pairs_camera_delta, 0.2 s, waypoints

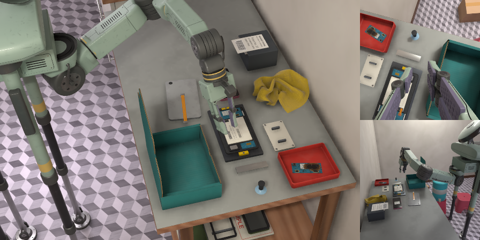R 134 10 1525, 26 85 45, -86 42 -29, 28. Base. Camera 1303, -5 -68 -73

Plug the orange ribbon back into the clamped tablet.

position x=-36 y=-31 z=+32 rotation rx=+5.0 ry=+1.5 rz=+6.2 | base forward=+0 left=+0 turn_left=+0.0
